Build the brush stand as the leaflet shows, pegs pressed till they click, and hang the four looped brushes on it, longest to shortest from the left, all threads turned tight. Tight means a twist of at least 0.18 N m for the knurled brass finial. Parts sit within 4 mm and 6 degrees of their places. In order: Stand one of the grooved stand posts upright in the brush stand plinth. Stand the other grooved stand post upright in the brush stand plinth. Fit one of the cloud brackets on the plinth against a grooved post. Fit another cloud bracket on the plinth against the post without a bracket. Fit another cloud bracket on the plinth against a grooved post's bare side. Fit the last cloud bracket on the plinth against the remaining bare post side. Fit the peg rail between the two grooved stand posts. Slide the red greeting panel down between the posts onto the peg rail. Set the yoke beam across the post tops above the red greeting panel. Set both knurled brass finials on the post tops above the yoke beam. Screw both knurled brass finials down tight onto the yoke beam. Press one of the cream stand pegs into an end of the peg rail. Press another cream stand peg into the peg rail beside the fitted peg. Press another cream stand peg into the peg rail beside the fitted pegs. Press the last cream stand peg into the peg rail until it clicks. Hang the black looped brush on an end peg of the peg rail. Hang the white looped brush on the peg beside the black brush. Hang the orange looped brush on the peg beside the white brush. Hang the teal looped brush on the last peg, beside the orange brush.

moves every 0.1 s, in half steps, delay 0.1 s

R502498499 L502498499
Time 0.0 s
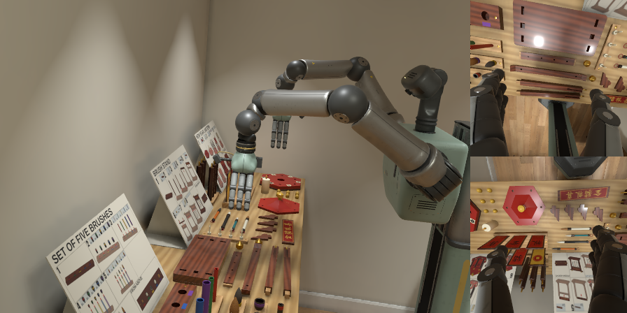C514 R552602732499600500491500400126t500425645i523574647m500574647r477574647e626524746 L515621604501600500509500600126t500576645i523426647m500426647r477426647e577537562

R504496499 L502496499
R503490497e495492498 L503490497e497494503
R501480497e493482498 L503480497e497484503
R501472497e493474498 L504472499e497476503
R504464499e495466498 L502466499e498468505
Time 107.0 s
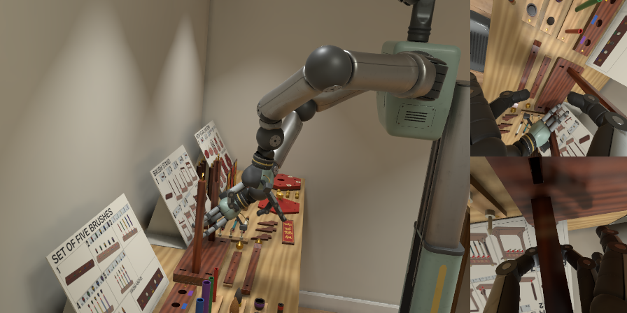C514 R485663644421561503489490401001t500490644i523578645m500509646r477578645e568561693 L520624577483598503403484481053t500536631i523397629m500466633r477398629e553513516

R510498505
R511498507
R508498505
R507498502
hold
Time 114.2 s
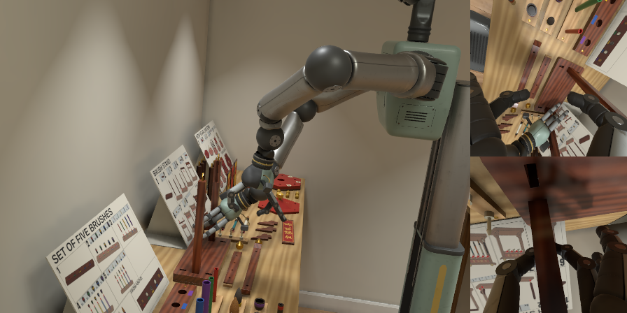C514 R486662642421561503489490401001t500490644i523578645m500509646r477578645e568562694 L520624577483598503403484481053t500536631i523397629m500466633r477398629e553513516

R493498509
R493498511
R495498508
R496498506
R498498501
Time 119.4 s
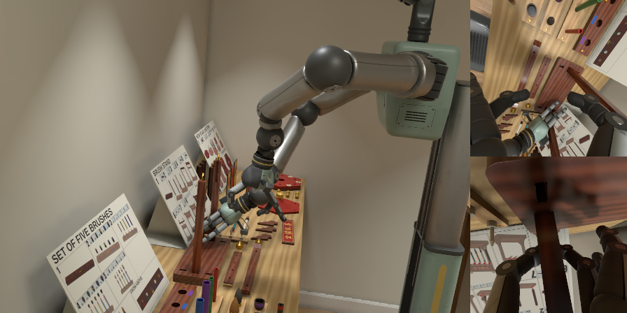C514 R486667644421561502490491401001t500490644i523578645m500509646r477578645e570565692 L520623577483598503403484481053t500536631i523397629m500466633r477398629e553513516

R497498499
R497498497
R497500499
R497500499
R496498501
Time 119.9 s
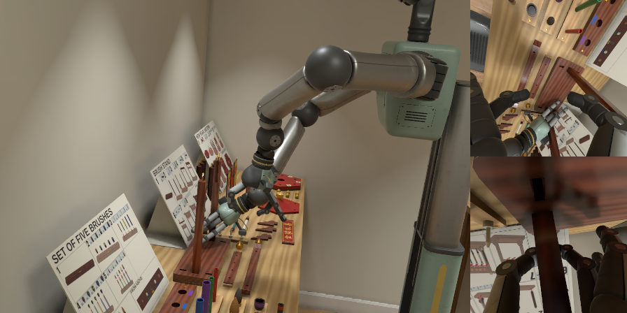C514 R485667643421561502490491401001t500490644i523578645m500509646r477578645e570565691 L520623577483598503403484481053t500536631i523397629m500466633r477398629e553513516

R499500503
R502500506
R505500507
R507500506
R508500503
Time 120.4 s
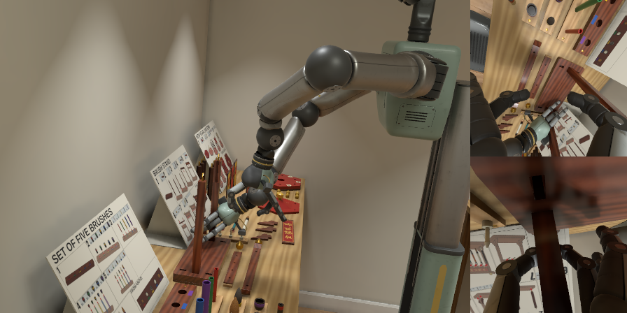C514 R485667643421561502490490401001t500490644i523578645m500509646r477578645e570566690 L520623577483598503403484481053t500536631i523397629m500466633r477398629e553513516

R506500500
R508500499
R508500499
R509500501
hold
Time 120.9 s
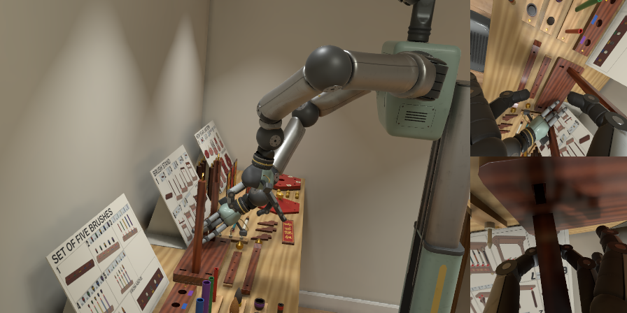C514 R486667643420561503490491401001t500490644i523578645m500509646r477578645e571566691 L520624577483598503403484481053t500536631i523397629m500466633r477398629e553513516

R505500502
hold
hold
hold
R504500499
R501500497499500498500
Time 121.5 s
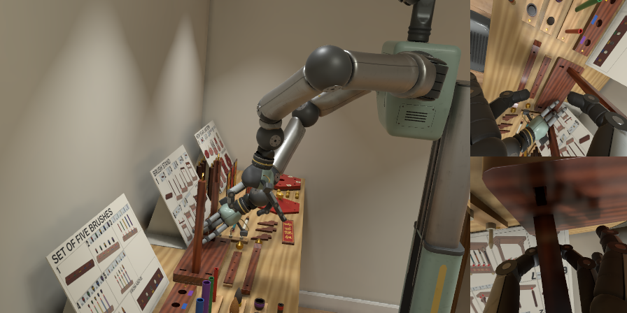C514 R486668643420561503490491401001t500490644i523578645m500509646r477578645e571566691 L520623577483598503403484481053t500536631i523397629m500466633r477398629e553513516

R500500500
R497500503
R495500504
R495500504
R496500506
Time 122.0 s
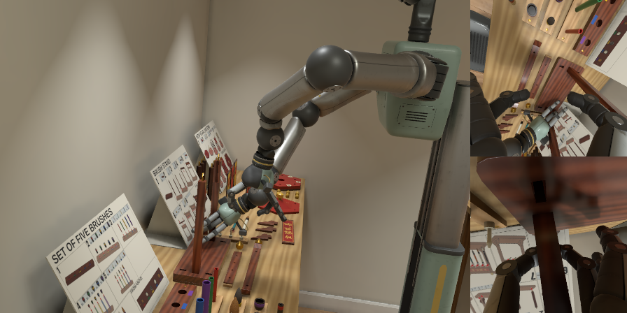C514 R485667643421561502490490401001t500490644i523578645m500509646r477578645e571566691 L520623577483598503403484481053t500536631i523397629m500466633r477398629e553513516

R494500507
R495500504
R498500501
R502500499
R504500499
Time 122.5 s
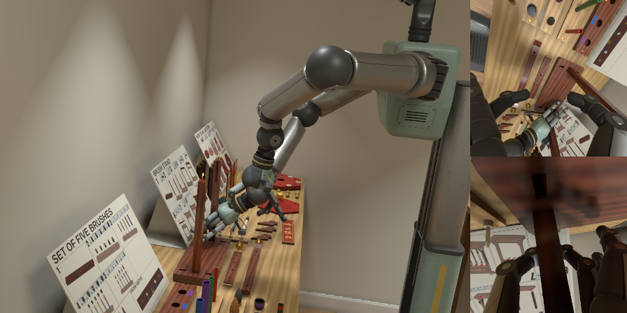C514 R484667644421561502490490401001t500490644i523578645m500509646r477578645e571566691 L520623577483598503403484481053t500536631i523397629m500466633r477398629e553513516

R506500500
R507498502
R508498503
R507498502
R506498500
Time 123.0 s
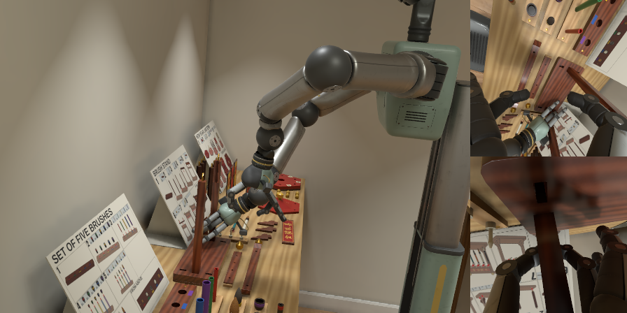C514 R486667644421561502490490401001t500490644i523578645m500509646r477578645e571566692 L520624577483598503403484481053t500536631i523397629m500466633r477398629e553513516

R506500500
hold
hold
hold
hold
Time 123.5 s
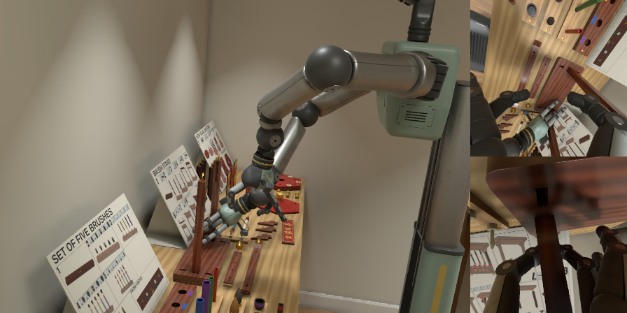C514 R486668643421561502490491401001t500490644i523578645m500509646r477578645e571566692 L520623577483598503403484481053t500536631i523397629m500466633r477398629e553513516

R498490501
R496484500
R496486500
hold
R501498504
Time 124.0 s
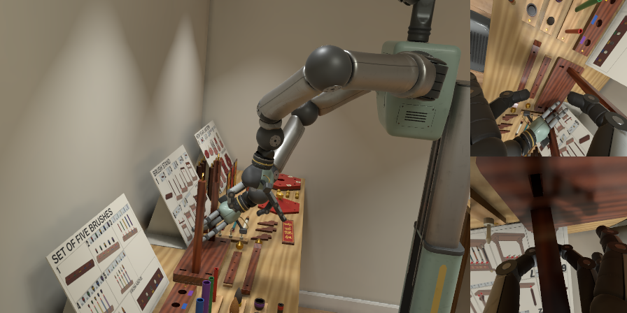C514 R485666643421561502490490401001t500490644i523578645m500509646r477578645e570565692 L520623577483598503403484481053t500536631i523397629m500466633r477398629e553513516

hold
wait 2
R504498500
R507500497
R509500496
R509500496
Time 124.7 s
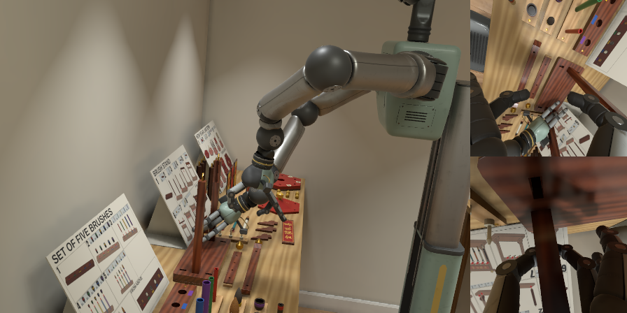C514 R486666643421561502490490401001t500490644i523578645m500509646r477578645e570565692 L520623577483598503403484481053t500536631i523397629m500466633r477398629e553513516

hold
R504500500
hold
hold
R503500503
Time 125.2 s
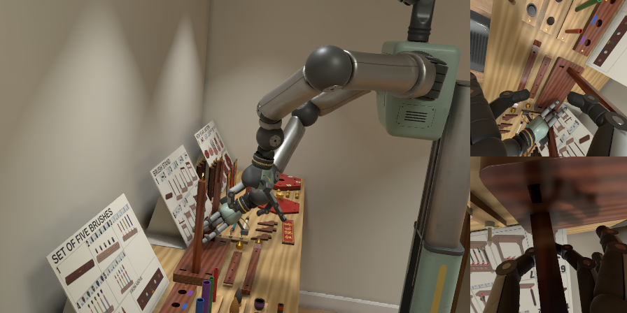C514 R486666642421561502490490401001t500490644i523578645m500509646r477578645e570565692 L520624577483598503403484481053t500536631i523397629m500466633r477398629e553513516

R504500505
R505498507
R505498507
R503500507
R503500507
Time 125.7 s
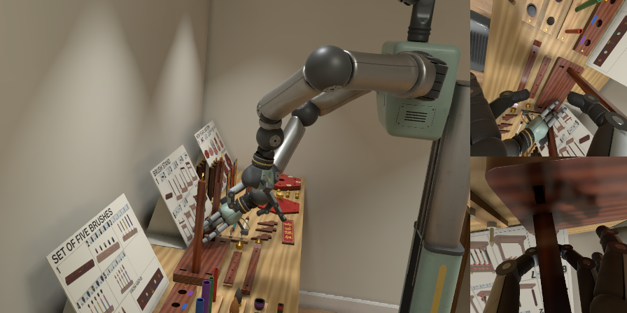C514 R487667643421561502490490401001t500490644i523578645m500509646r477578645e570565692 L520624577483598503403484481053t500536631i523397629m500466633r477398629e553513516

hold
R502498499
R501498497
R501500497
R500500496
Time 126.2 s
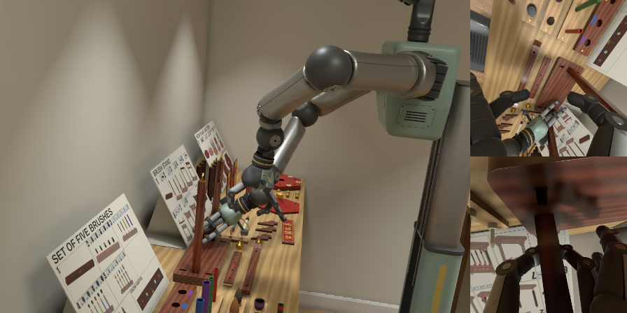C514 R487667643421561502490490401001t500490644i523578645m500509646r477578645e571566692 L520623577483598503403484481053t500536631i523397629m500466633r477398629e553513516

R500498496
R499500496500500500500
R497500499
R497500503
R494500507
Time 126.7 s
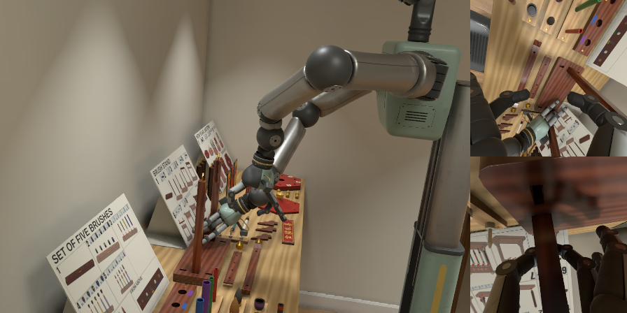C514 R486667643421561503489491401001t500490644i523578645m500509646r477578645e571566691 L520623577483598503403484481053t500536631i523397629m500466633r477398629e553513516

R494500507
R496498506
R496498506
R497500503
R500500500
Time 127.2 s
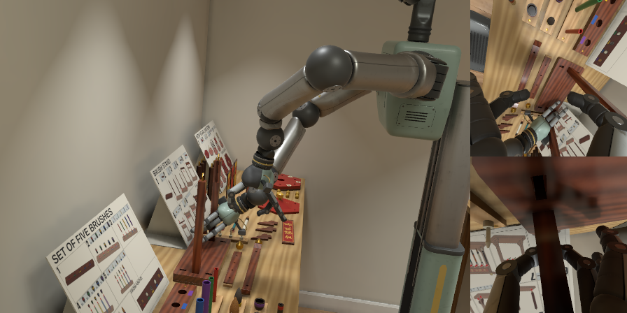C514 R484667644421561503490491401001t500490644i523578645m500509646r477578645e571566691 L520623577483598503403484481053t500536631i523397629m500466633r477398629e553513516

R501500497
R504500499
R506500500
R507498502
R508498503
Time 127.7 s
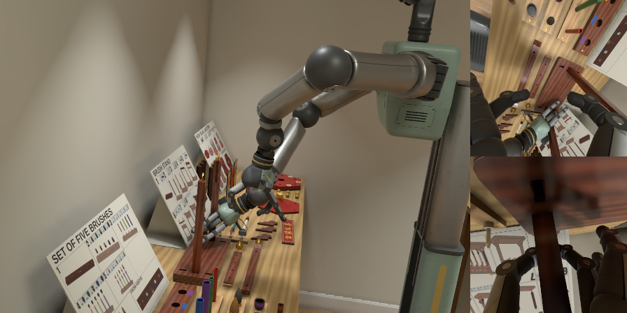C514 R485668643421561503489491401001t500490644i523578645m500509646r477578645e571566691 L520624577483598503403484481053t500536631i523397629m500466633r477398629e553513516

R510498503 L503498501
R509500501
R506500500
hold
hold
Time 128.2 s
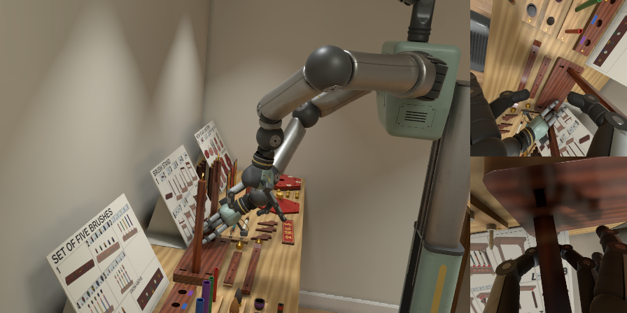C514 R486668643421561503489491401001t500490644i523578645m500509646r477578645e571566691 L520624577483598503403484481053t500536631i523397629m500466633r477398629e553513516

hold
hold
hold
hold
R500500500
hold
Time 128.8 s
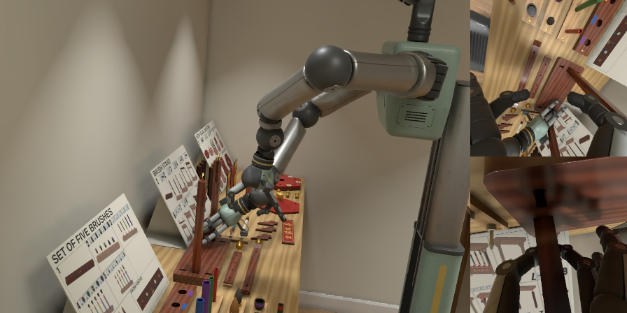C514 R486668643421561503489491401001t500490644i523578645m500509646r477578645e571566691 L520624577483598503403484481053t500536631i523397629m500466633r477398629e553513516

R498500501
R497500503
R496498506
R494498507
R494498507
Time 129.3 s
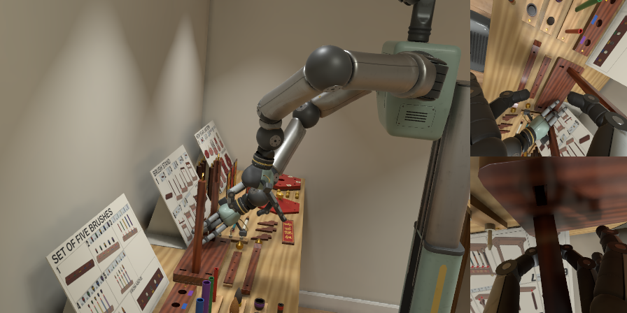C514 R485668644421561503489491401001t500490644i523578645m500509646r477578645e571567691 L520624577483598503403484481053t500536631i523397629m500466633r477398629e553513516

R497500503
R497498503
R498498501
R502498499
R504500500
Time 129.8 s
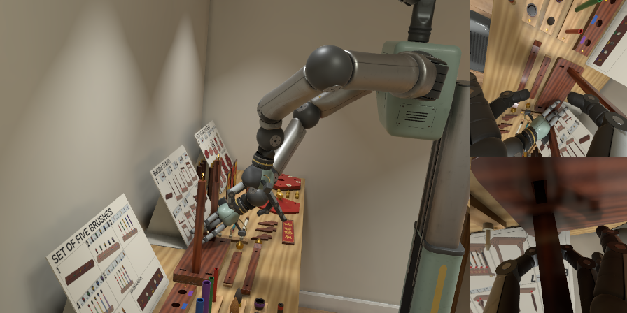C514 R484668643421562503490491401001t500490644i523578645m500509646r477578645e571567690 L520623577483598503403484481053t500536631i523397629m500466633r477398629e553513516

R507498502
R508498503
R508498503
R507500502
R506500500
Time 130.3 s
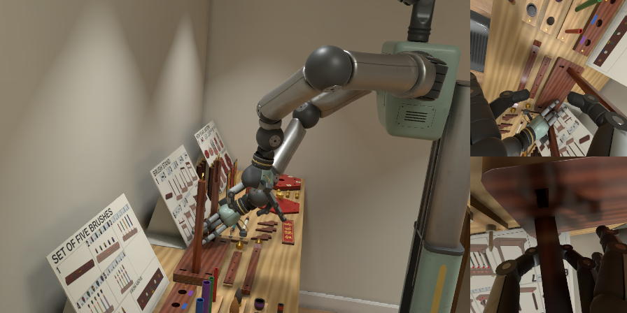C514 R486669644421561503489491401001t500490644i523578645m500509646r477578645e571567691 L520624577483598503403484481053t500536631i523397629m500466633r477398629e553513516

R508500499
hold
hold
hold
R504498500
R504500500
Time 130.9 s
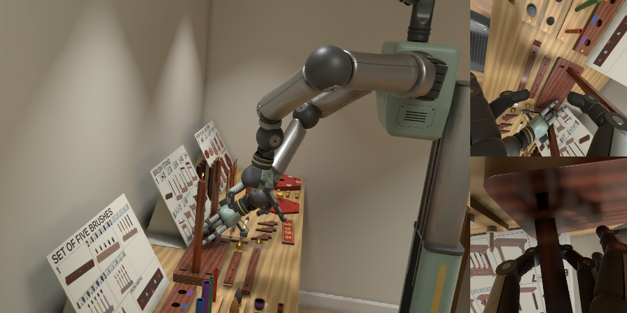C514 R486669643421561503489491401001t500490644i523578645m500509646r477578645e572567691 L520624577483598503403484481053t500536631i523397629m500466633r477398629e553513516

R504504500
R504506500
R503506501
R503506501
R503506501
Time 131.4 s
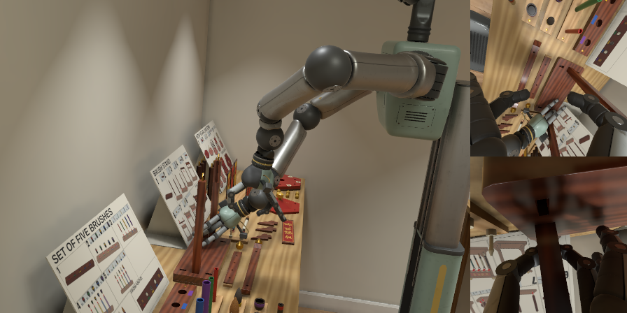C514 R486670643421561503489491401001t500490644i523578645m500509646r477578645e572568690 L520624577483598503403484481053t500536631i523397629m500466633r477398629e553513516

R503498501
hold
hold
hold
hold
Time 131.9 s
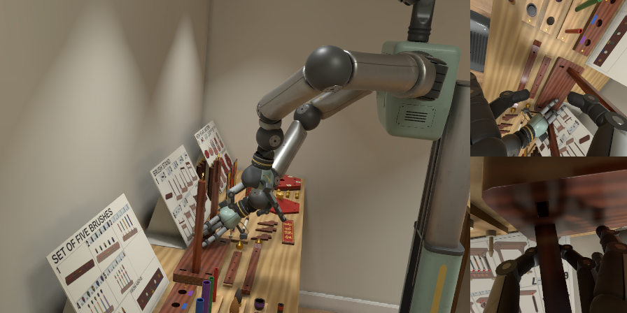C514 R486670643421561503489491401001t500490644i523578645m500509646r477578645e572568690 L520624577483598503403484481053t500536631i523397629m500466633r477398629e553513516

hold
Rt500516493m500470481
Rt500506498m500489495
Rt500499500m500500501
Rm500501500
Rt500499499
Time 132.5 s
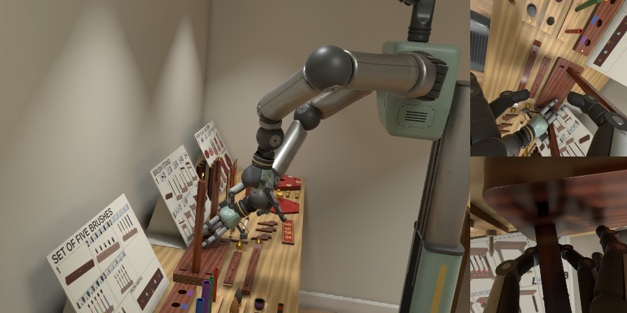C514 R486670643421561503489491401005t500488644i523578645m500510647r477578645e572568690 L520623577483598503403484481053t500536631i523397629m500466633r477398629e553513516

Rm500500499
Rt500497499m500502499
Rt500492500i500508496m500508499r500508496
Rt500487501i500514492m500513500r500514492
Rt500486501i500514492m500514500r500514492
Rt500488501i500513491m500511501r500513491
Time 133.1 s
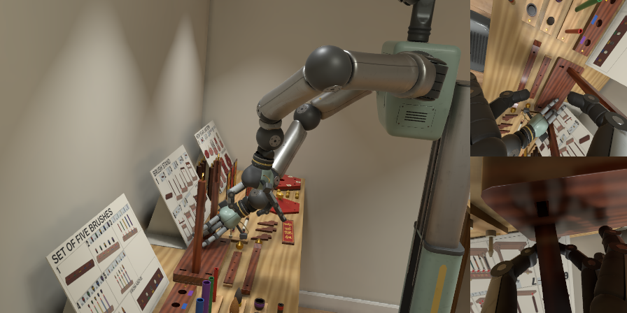C514 R486670643421561503489491401018t500482644i523584642m500517646r477583642e572568690 L520624577483598503403484481053t500536631i523397629m500466633r477398629e553513516

Rt500493501i500510493r500510493
Ri500508495r500508495
Ri500505497r500505497
R505496502t500499500i500505496r500505496
R516488503
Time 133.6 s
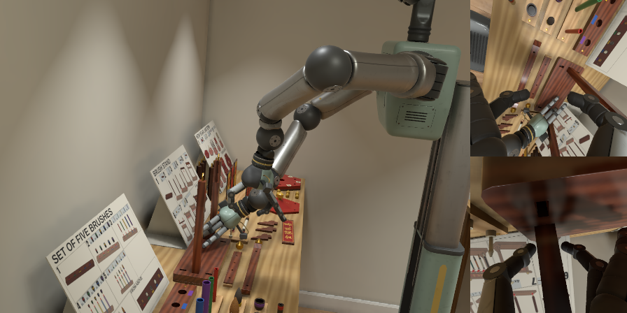C514 R486670643421561503489491401039t500471645i523600631m500527646r477600631e572568690 L520624577483598503403484481053t500536631i523397629m500466633r477398629e553513516

R528478500i500503497r500503497
R540466500i500504497r500504497
R549460501
R551458500
R553460499502498499500t500502500i500501499m500498500r500501499
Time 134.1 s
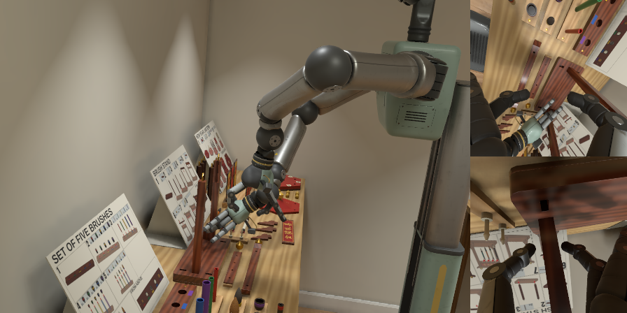C514 R494664643421561503489491401040t500470645i523602630m500527646r477602630e571564698 L520624577483598503403484481053t500536631i523397629m500466633r477398629e553513516

R553464504511488496500m500497500
R551472511522476492500t500509498i500496503m500487497r500496503e486460531
R541484519534466489500t500503500i500499500m500498500r500499500
R534494523543456484500t500506498i500499501m500492498r500499501
R533500524547452482500t500499501i500502498m500504502r500502498
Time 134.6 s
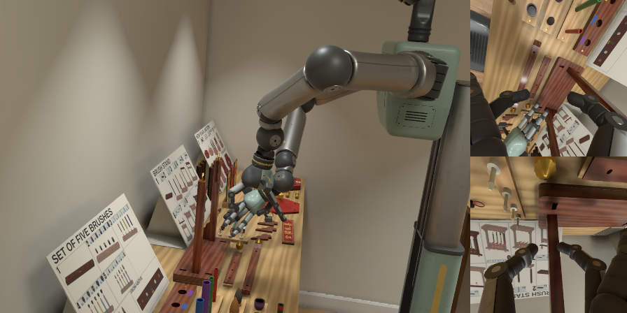C514 R507656645424565500505506400027t500475644i523600631m500520645r477600631e568555708 L520623577483598503403484481053t500536631i523397629m500466633r477398629e553513516

R531498525547452482500m500503501e489466511
R533498524547452482500t500498501e493474509
R531498525546452480500e496482512
R533500524544450481500e499486513
R531500525542448482500m500501500e501488515
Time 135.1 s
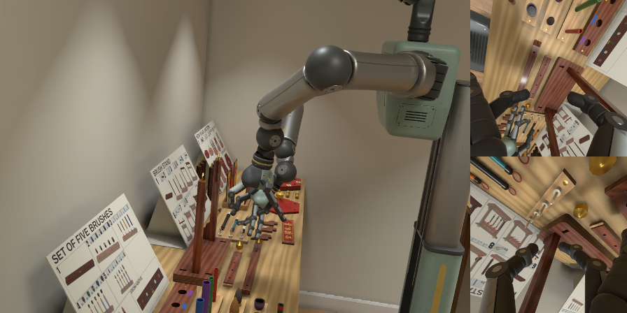C514 R516657651437577500551542425031t500475645i523602629m500523647r477602629e565546711 L520624577483598503403484481053t500536631i523397629m500466633r477398629e553513516

R533498524538444481500e503486518
R531498525533444481500e503484518
R531498525532442482500e503484520
R530498523531442480500e505490519
R532500522531440480500e501486513
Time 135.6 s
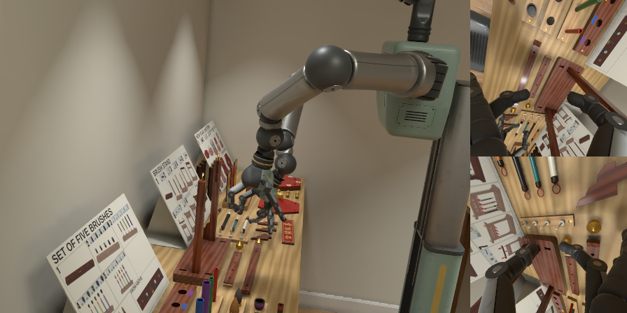C514 R524657658451587500585548479032t500475645i523602629m500524647r477602629e566542717 L520623577483598503403484481053t500536631i523397629m500466633r477398629e553513516

R533500524529440480500e498486507
R531500525529440480500e498486505
R530500523525440480500e500490506
R532498522521438481500e501488508
R533500524518436480500e505494513
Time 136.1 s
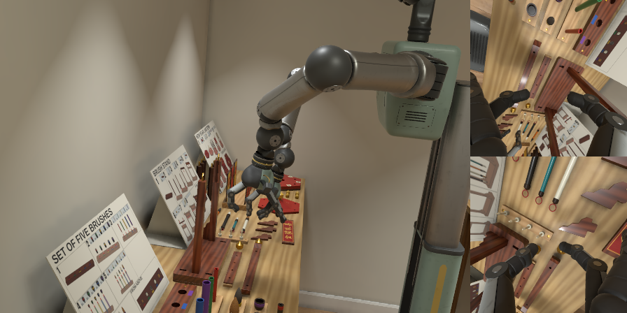C514 R532658664468595502587529540032t500475645i523602629m500524647r477602629e566538720 L520623577483598503403484481053t500536631i523397629m500466633r477398629e553513516

R533500524516434481500e506494515
R533500524512432481500e502488512
R530498523510434481500e505494513
R531500525510434481500e504494509
R531500525510434481500e505502507
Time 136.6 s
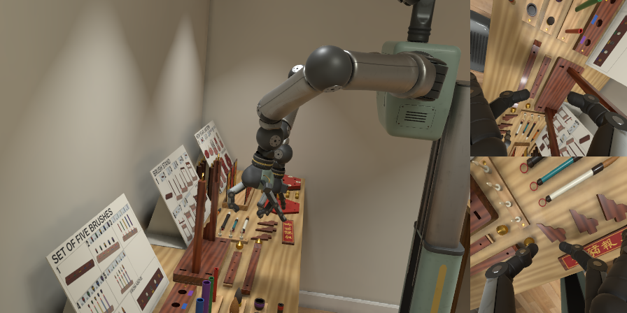C514 R541658670485599501549507587032t500475645i523602629m500524647r477602629e567536724 L520624577483598503403484481053t500536631i523397629m500466633r477398629e553513516

R529500521510436481500e499500498
R526500518507448485500
R520500514507460489500e495498491
R512498508504478494500
R505498502501494497500
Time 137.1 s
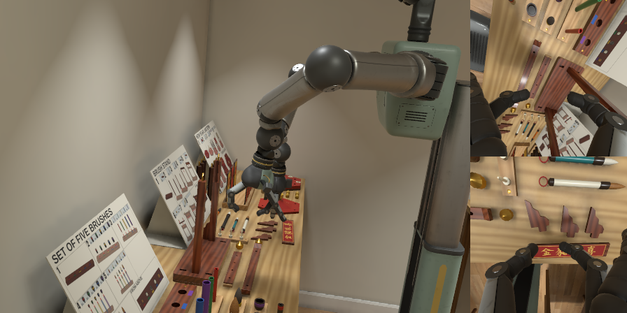C514 R548658675499600505499495600032t500475645i523602629m500524647r477602629e567535724 L520624577483598503403484481053t500536631i523397629m500466633r477398629e553513516

hold
hold
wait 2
Rt500493502m500507502
Rt500476505m500523504
Rt500459503m500540503
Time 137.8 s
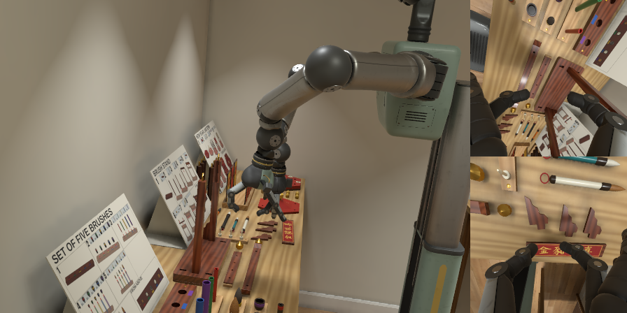C514 R548658676500600505496495600038t500472646i523602629m500527648r477602629e567535724 L520624577483598503403484481053t500536631i523397629m500466633r477398629e553513516

Rt500459499m500539499
Rt500467495m500530495
Rm500516496
hold
hold
